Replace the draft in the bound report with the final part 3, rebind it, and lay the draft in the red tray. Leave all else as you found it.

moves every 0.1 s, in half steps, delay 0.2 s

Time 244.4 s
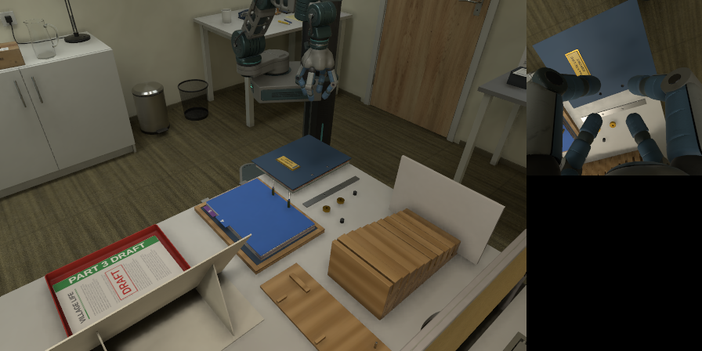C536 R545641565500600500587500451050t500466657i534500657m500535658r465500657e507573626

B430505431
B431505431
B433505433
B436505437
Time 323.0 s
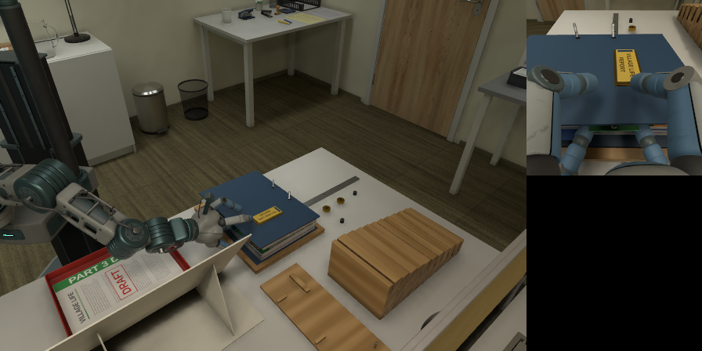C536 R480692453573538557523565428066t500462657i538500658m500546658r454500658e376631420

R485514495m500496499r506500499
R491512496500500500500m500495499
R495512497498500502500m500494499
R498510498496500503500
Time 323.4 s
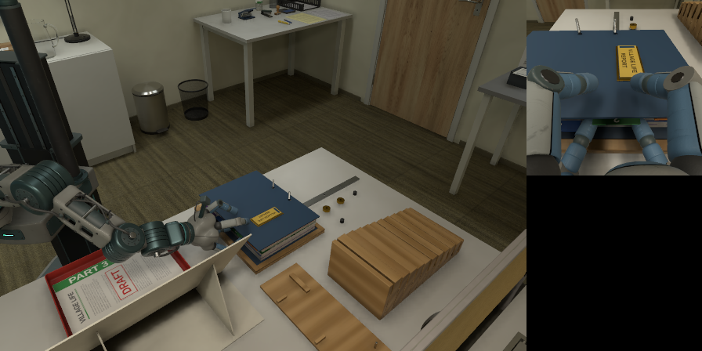C536 R477694453573537558523566428066t500462657i538500658m500546658r455500658e375632419

R500508498496500503500m500493498r506500498
R497508496496500503500
R495506497
R491502494
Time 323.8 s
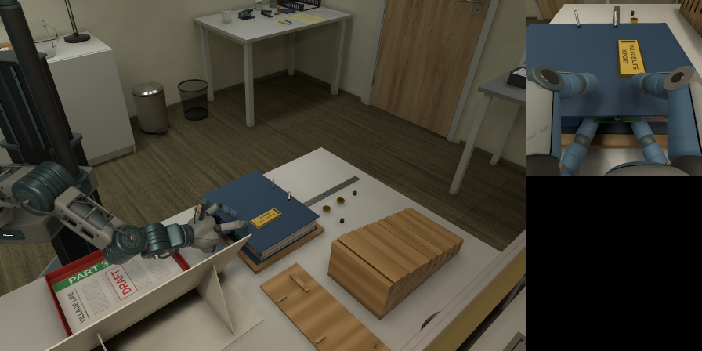C536 R477697453572539557522565427063t500462657i538500658m500543657r458500657e375633419

R488498492m500499500r502500500
R488492492m500502501r500500501
R489484494m500500501r499500501
R485472495m500499501r500500501
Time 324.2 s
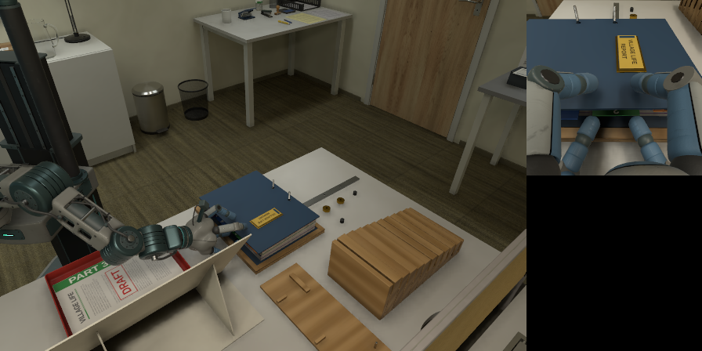C536 R476697451572540556521565427059t500462657i538500658m500540656r461500656e374632418

R480460494504500497500
R470442494507500493500
R462430495510500488500
R458422494511500486500
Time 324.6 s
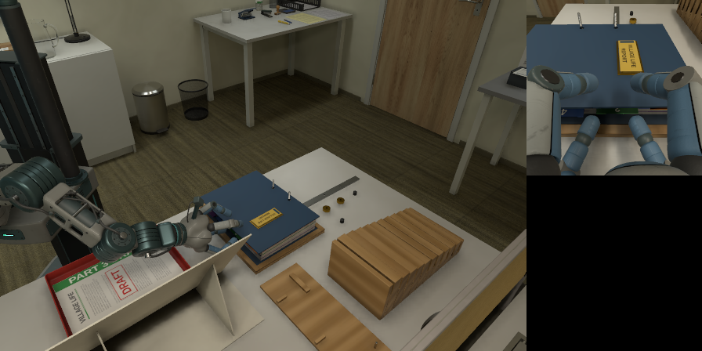C536 R473692450572539557522565427059t500462657i538500658m500540657r461500657e371627417

R460426495511498486500
R469442498508498490500
R480460500505498493500
R490480500
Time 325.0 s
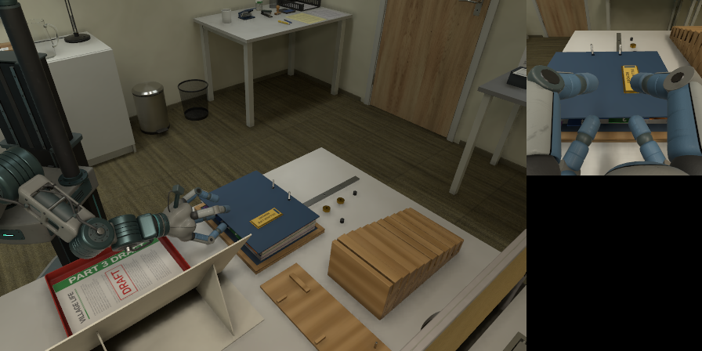C536 R465676449576528559528568432059t500462657i538500658m500539657r461500657e362619414

hold
R500500500502500500500
hold
Ri498500500m500499500r501500500
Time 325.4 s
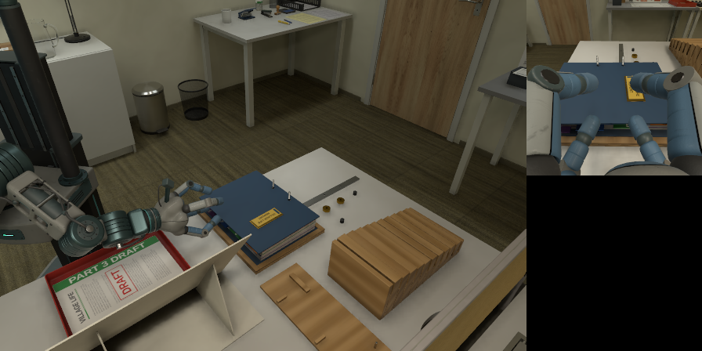C536 R462671448576525560530568434059t500462657i538500658m500539657r461500657e360617414

R499500496498502500500t500503499i493500498m500494498r506500498
R500500492496504503500t500515495i476500491m500477492r523500492
R503500483494508509500t500506499i490500497m500490498r510500498
R505500475491514514500t500517494i475500489m500475490r525500490
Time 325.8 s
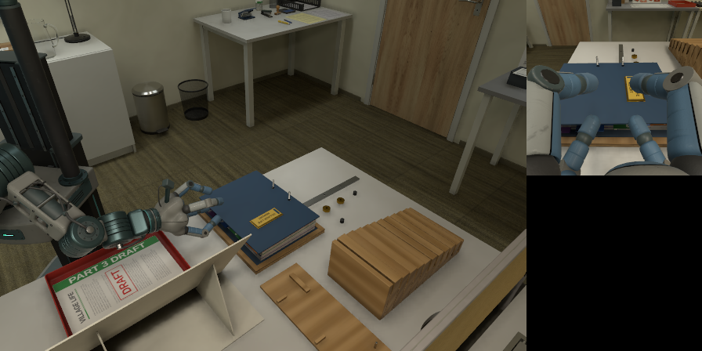C536 R462671448576524560530569434057t500462657i537500657m500538657r462500657e360617414

R503500465489520518500t500494503i512500504m500510504r490500504
R502500457486524521500t500493503i513500505e474458521
R497500452487526525500
R492500451487528525500m500508503
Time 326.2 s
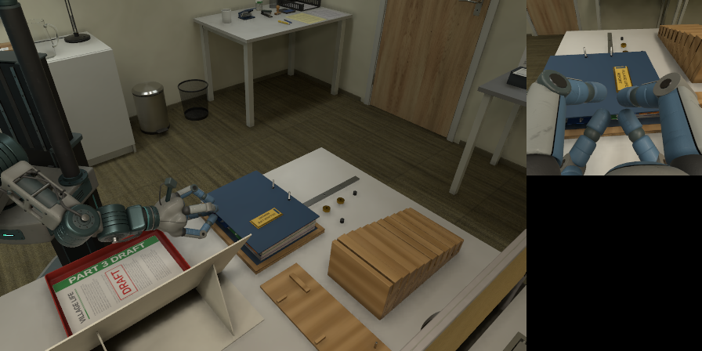C536 R463672443579534551518567428023t500476653i517500650m500518651r482500651e357611416

R487500452487528527500r497500501
R483500452489526527500
R477500454491526528500
R471502455491528528500
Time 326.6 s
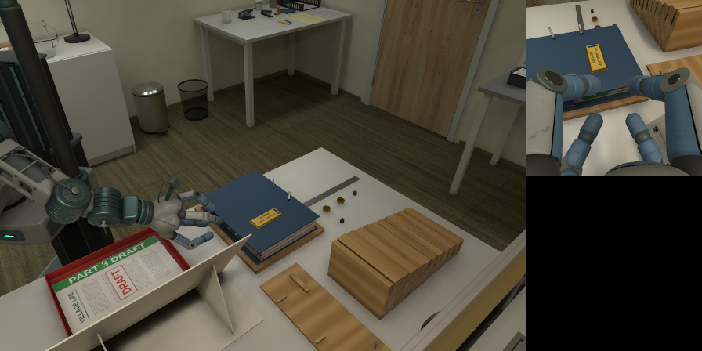C536 R461672432579552532492560421050t500465657i534500657m500534657r466500657e351602421

R464502460493528528500
R460502461494526530500
R456502464496526529500
R453502468497526529500
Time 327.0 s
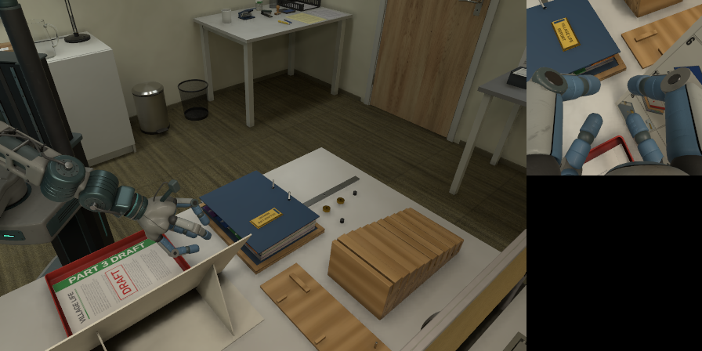C536 R455673422572568514466552422051t500465657i534500657m500535658r466500657e347595425

R448502475497526529500
R445502478500526531500
R442502485502526530500
R438504487502526530500
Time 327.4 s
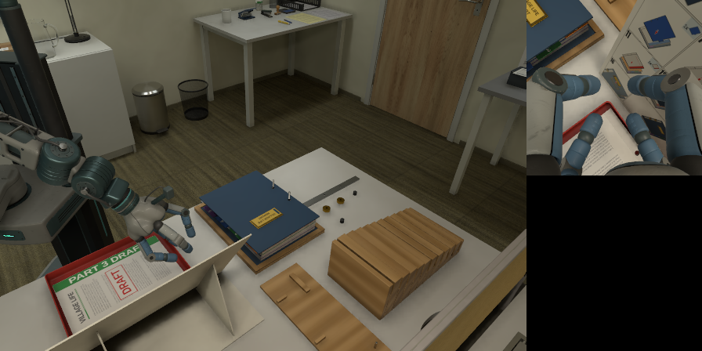C536 R445674415558582500442541430051t500465657i534500657m500535658r466500657e343591428

R435504492504526530500
R437504500506526529500
R436502506508526529500
R435504511508526529500
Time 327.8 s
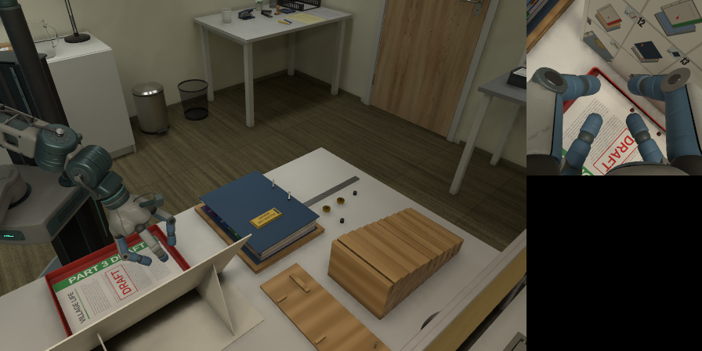C536 R432675411539592493423528443051t500465657i534500657m500535658r466500657e341588431

R436504515510526529500
R437506522512526528500
R441504524511524524500
R450504524510520522500
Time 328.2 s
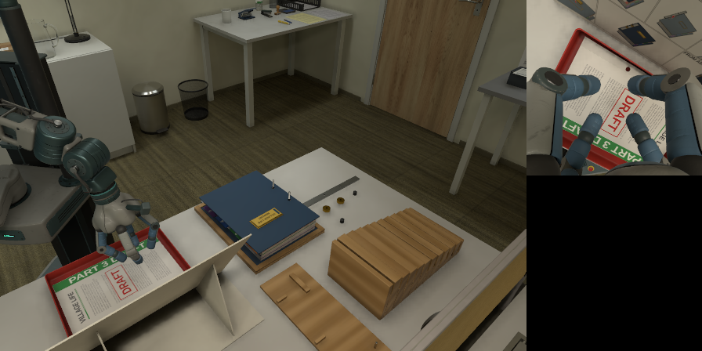C536 R418676413519598493409514461051t500465657i534500657m500535658r466500657e339586432

R461504522510516518500
R476502515506510511500
R487500509505504505500
R493500503503502504500
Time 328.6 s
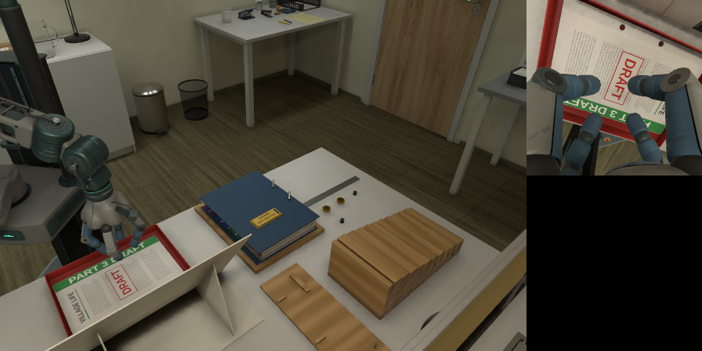C536 R407676418503600498403502476051t500465657i534500657m500535658r466500657e339585433

hold
hold
hold
hold
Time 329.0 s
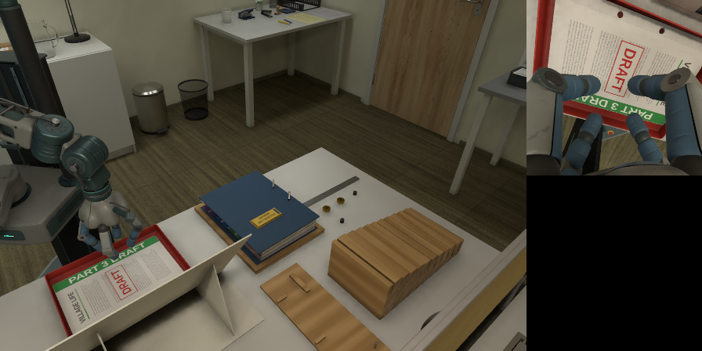C536 R405676419500600500402500479051t500465657i534500657m500535658r466500657e339585433

R502500500
R502502500
hold
hold
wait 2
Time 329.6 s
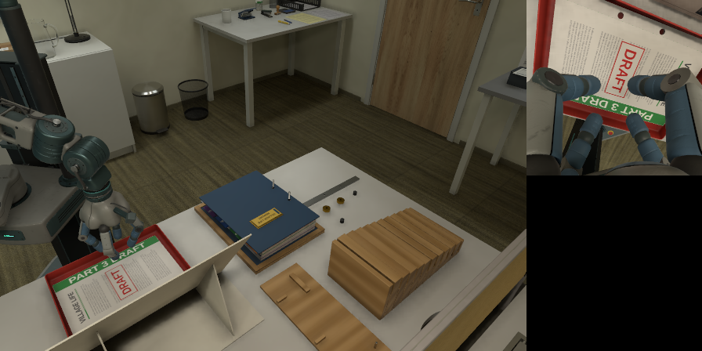C536 R405677419500600500402500479051t500465657i534500657m500535658r466500657e339586433

B497500496
R500500500 B491500489
R500500502 B485500480
B480501472
B475501464
